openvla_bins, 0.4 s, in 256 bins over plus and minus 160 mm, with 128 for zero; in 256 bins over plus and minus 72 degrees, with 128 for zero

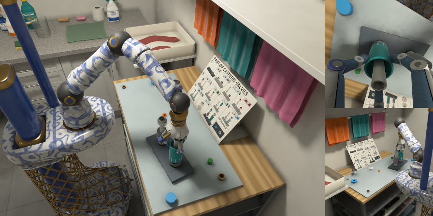R 60 162 997, -1 72 69, -22 -68 70, 51, tips 0 -33 146, 29 17 146, -29 17 146. Base. Camera 1815, 0 -72 -70

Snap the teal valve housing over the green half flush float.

128 130 130 128 128 128 65 128 128 128 128 128 128 128 128 128 128 128 128
